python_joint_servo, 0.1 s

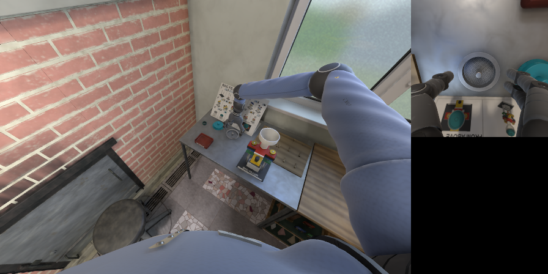R joints 87 22 -123 69 -57 8 89, 900 -193 835, 0 0 -100, 62 79 0, 112, tips 0 -68 177, 15 67 178, -15 66 178. Torso joints 860. Base. Head 2 50. Camera 136 -3 1671, 64 3 -77, 4 -100 0
arm.servo_j([1.521, 0.380, -2.141, 1.211, -0.995, 0.146, 1.557])
arm.gripper.move(0.112)
arm.move_thumb(0.000, -0.068, 0.177)
arm.move_index(0.015, 0.067, 0.178)
arm.move_middle(-0.015, 0.066, 0.178)
torso.move(0.860)
base.move(0.000, 0.000, 0.000)
head.move(0.036, 0.873)

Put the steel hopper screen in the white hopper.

arm.servo_j([1.500, 0.371, -2.143, 1.187, -0.986, 0.142, 1.548])
arm.gripper.move(0.110)
arm.move_thumb(0.000, -0.067, 0.177)
arm.move_index(0.015, 0.066, 0.178)
arm.move_middle(-0.015, 0.065, 0.178)
